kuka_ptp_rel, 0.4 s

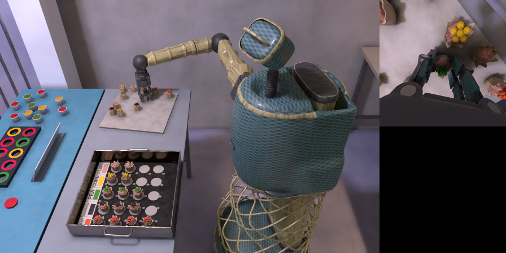R joints 114 94 64 108 88 88 -81, 550 -662 39, 1 1 -100, -100 -8 -1, 39. Torso joints 548. Base. Camera 530 1080 1261, -10 -75 -65, -98 18 -5

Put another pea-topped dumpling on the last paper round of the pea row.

PTP_REL {A1 3.18, A2 -0.28, A3 2.92, A4 1.15, A5 1.72, A6 5.87, A7 1.38}
GRIP(38.9)
